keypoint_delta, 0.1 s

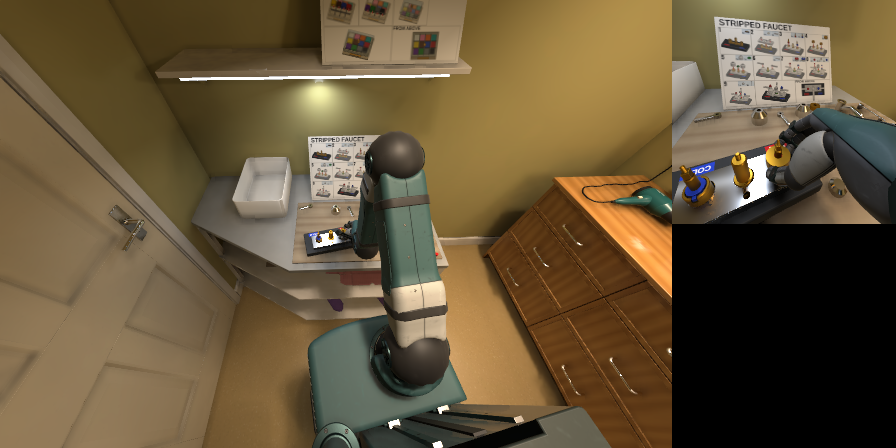R 32 749 546, -53 79 30, 49 -1 87, 28, tips 15 25 124, 24 69 126, 6 68 124. Base. Head -12 52. Camera 821, 0 78 62, 100 0 0

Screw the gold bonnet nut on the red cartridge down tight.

R509513486489475540479476511t502514496i499490497m500493498
